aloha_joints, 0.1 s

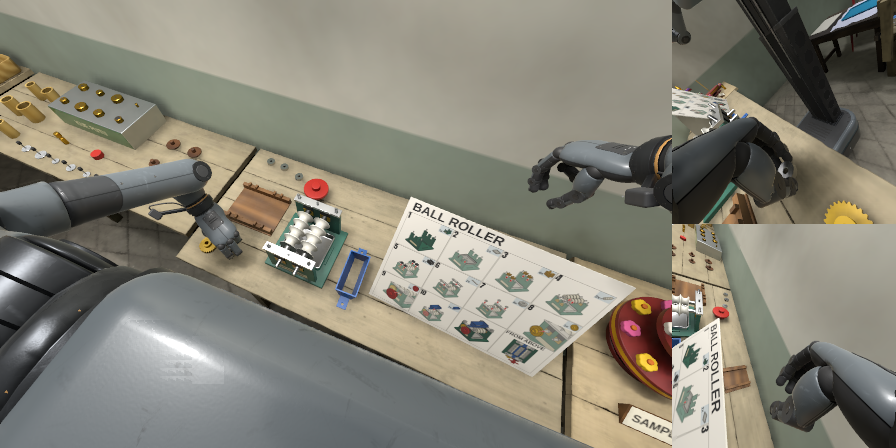R joints 18 64 -14 129 67 -72 10, 521 -215 1148, 0 -1 -100, 78 62 0, 21, tips 17 28 123, 25 66 125, 6 65 125, -13 40 67. L joints -5 75 -29 95 108 -70 -116, 301 422 846, 0 0 -100, 36 93 0, 20, tips 17 -28 124, 25 -65 125, 6 -64 125, -13 -41 58. Torso joints 809. Base. Head 22 60. Camera 112 25 1547, 46 18 -87, 37 -93 0
[-0.088, 1.302, -0.512, 1.660, 1.881, -1.223, -2.016, 0.21, 0.017, -0.028, 0.124, 0.025, -0.065, 0.125, 0.006, -0.064, 0.125, -0.013, -0.041, 0.058, 0.315, 1.123, -0.251, 2.245, 1.168, -1.249, 0.167, 0.22, 0.017, 0.028, 0.123, 0.025, 0.066, 0.125, 0.006, 0.065, 0.125, -0.013, 0.040, 0.067, 0.809, 0.000, 0.000, 0.000, 0.379, 1.051]

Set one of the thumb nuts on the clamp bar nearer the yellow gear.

[-0.112, 1.438, -0.470, 1.816, 1.949, -1.238, -1.989, 0.06, 0.018, -0.039, 0.121, 0.024, -0.058, 0.124, 0.006, -0.060, 0.123, -0.013, -0.042, 0.057, 0.317, 1.125, -0.248, 2.245, 1.173, -1.252, 0.167, 0.22, 0.017, 0.028, 0.123, 0.025, 0.066, 0.125, 0.006, 0.065, 0.125, -0.013, 0.040, 0.066, 0.807, 0.000, 0.000, 0.000, 0.379, 1.050]
